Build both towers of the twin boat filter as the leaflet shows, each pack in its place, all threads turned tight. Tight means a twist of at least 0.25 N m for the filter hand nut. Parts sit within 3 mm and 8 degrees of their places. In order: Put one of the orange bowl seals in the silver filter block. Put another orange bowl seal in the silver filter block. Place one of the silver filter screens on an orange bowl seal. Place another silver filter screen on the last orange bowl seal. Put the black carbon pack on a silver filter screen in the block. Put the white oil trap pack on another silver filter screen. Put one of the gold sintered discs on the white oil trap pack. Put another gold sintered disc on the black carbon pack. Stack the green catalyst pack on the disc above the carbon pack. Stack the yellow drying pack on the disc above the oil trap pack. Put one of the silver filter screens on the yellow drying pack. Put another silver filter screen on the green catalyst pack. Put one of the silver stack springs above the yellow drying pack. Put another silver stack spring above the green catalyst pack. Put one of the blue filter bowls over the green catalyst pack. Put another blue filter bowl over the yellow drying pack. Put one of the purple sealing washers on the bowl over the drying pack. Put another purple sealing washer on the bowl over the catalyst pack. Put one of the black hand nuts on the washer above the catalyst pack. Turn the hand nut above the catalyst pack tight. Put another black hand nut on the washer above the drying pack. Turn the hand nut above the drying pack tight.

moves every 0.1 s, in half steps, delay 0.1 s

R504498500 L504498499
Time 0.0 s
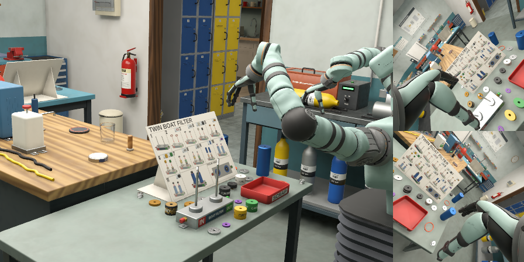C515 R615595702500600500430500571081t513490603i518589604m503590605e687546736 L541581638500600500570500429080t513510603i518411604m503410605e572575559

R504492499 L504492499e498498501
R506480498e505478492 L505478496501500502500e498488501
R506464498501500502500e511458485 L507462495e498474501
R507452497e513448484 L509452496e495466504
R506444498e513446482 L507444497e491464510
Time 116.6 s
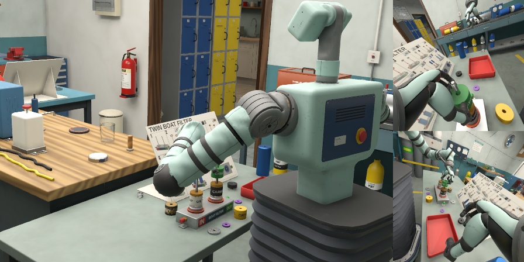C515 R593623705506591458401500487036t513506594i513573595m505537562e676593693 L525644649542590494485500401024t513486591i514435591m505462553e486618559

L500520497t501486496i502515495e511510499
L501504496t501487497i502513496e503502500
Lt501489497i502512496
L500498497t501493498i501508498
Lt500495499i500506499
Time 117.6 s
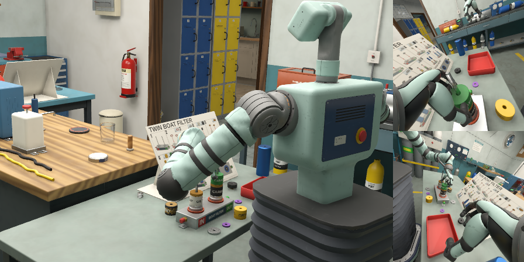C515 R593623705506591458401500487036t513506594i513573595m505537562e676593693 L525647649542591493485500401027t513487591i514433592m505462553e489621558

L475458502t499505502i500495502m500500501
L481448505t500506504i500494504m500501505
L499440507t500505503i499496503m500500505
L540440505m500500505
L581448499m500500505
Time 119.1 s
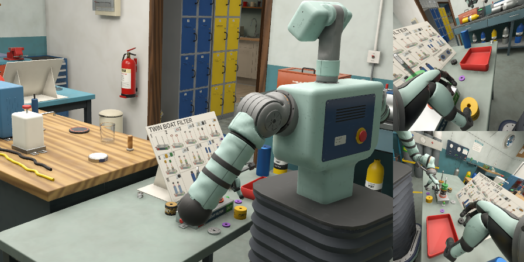C515 R593623705506591458401500487036t513506594i513573595m505537562e676593693 L544662638542590508519500402036t512495595i513427595m505464562e504632543

L497530495
L500508497499498502500
L500498497
hold
L501500498
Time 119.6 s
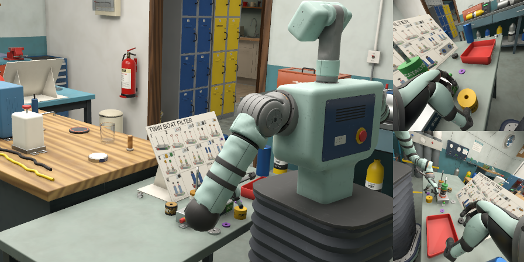C515 R593623705506591458401500487036t513506594i513573595m505537562e676593694 L544667637541591509523500403036t512495595i513427595m505464562e509633539

L507514501
L512528502
L512528502
L509520502
L506510499
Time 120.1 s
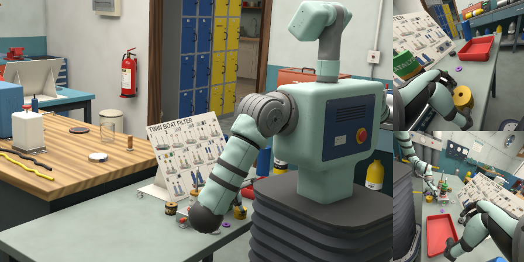C515 R593623705506591458401500487036t513506594i513573595m505537562e676593694 L546673638541591509523500403036t512495595i513427595m505464562e511635540

hold
L500498497
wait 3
Lt500495496i500505496
L500500500
Li500504497
L500500497t501496499i501503499
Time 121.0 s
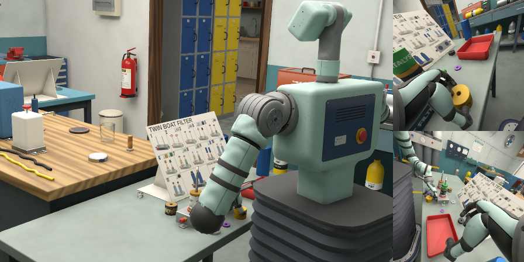C515 R593623705506591458401500487036t513506594i513573595m505537562e676593693 L546674638541591509523500403031t513491592i513431592m505464562e512635540

Lt501495500i501505500
Lt501495500i501505500
Lt500499500i499500500
L500498497t500495499i500505499m500500499
L498486496t501489497i502511496m500500498
L495470493501502498500t501484496i502516494m500500497
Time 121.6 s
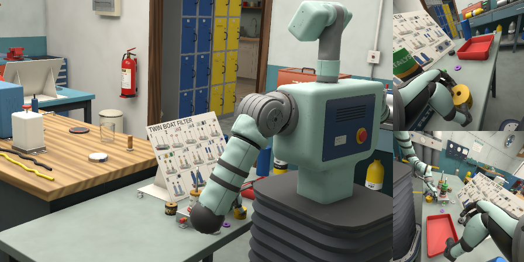C515 R593623705506591458401500487036t513506594i513573595m505537562e676593694 L546674638541591509523500403025t513487591i513435592m505464562e512635540

L483446489501514498500t501490498i502511497m500500497
L473428483500528500500t500495499i501506498m500500497
L467420478500534500500t500493499i501508498m500500497
L463418475500536500500t500491498i501509497
L462418474500536500500t501489498i502511497m500500497
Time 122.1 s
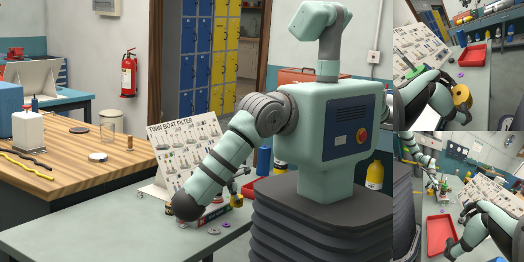C515 R593623705506591458401500487036t513506594i513573595m505537562e676593694 L541660634542591503506500400024t513486591i513436591m505464557e497626541

L460420473500536497500t501488497i502512496
L460418473500536497500t501486496i502513495m500500498e438410503
L459418474498536499500t501485496i502514495m500499498e451416503
L456420474498534499500
L451420478500530497500m500499499
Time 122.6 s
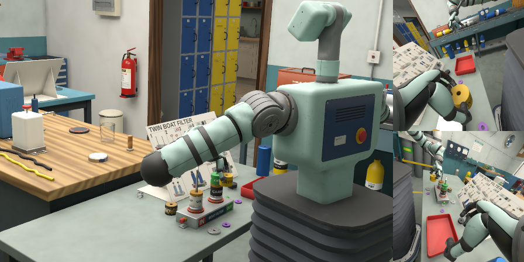C515 R593623705506591458401500487036t513506594i513573595m505537562e676593693 L530639627540591489473500404023t513486591i513436591m505463554e478602542

L441420480500518497500
L429426486
L418448502500502500500
L414474520
L426498530
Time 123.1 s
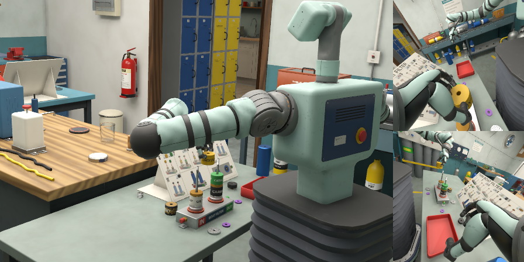C515 R593623705506591458401500487036t513506594i513573595m505537562e676593693 L513620623538591483460500409024t513486591i513436591m505462553e473584538

L446512531
L471512520
L489506507
Lt501487497i502512496
Lt500492498i501508498
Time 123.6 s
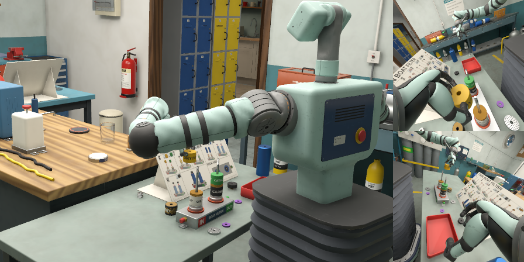C515 R593623706506591458401500487036t513506594i513573595m505537562e676593693 L500622629539590483459500409024t513486591i513436591m505462553e472586544

L500496497t500495499i501506499
hold
L501498498
L515498494
L529498487
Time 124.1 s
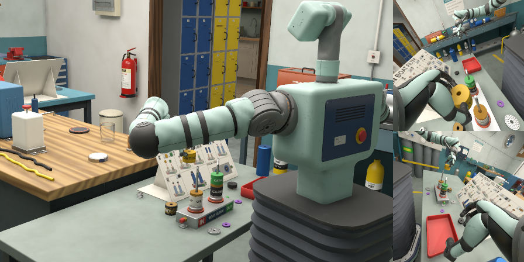C515 R593623705506591458401500487036t513506594i513573595m505537562e676593693 L500622629538591483459500409024t513486591i514436591m505462553e472586543

L531498484
L527502486t501493498i501507498
L519506490t501494498i501506498
L509508495
L503510497t500494499
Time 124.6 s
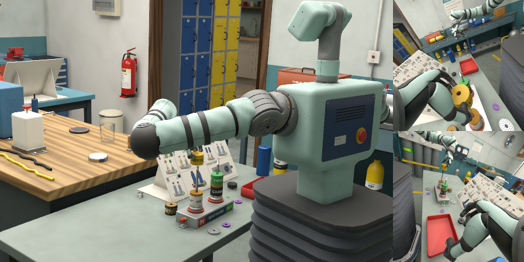C515 R593623705506591458401500487036t513506594i513573595m505537562e676593693 L506623626538591483459500409024t513486591i514436591m505462553e472586541

L501510498
L501512498
L503516497
L503530497
L501550498
